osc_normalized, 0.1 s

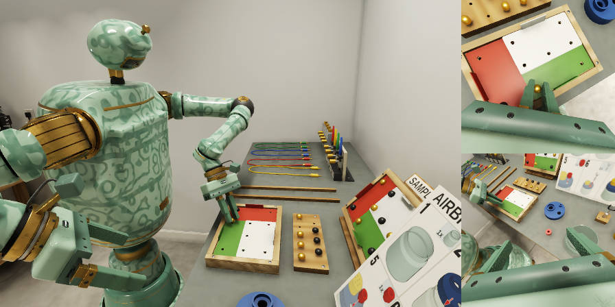R 292 -384 198, 53 52 -67, 70 -72 -1, 110. L 380 -22 48, 37 -31 -87, -65 -76 0, 16. Base. Camera 542 -675 474, -21 92 -32, 98 20 -7

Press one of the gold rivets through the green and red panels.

[0.000, 0.000, 0.000, 0.000, 0.000, 0.000, -1.00, 0.000, 0.000, 0.000, 0.000, 0.000, 0.000, 1.00, 0.000, 0.000, 0.000]
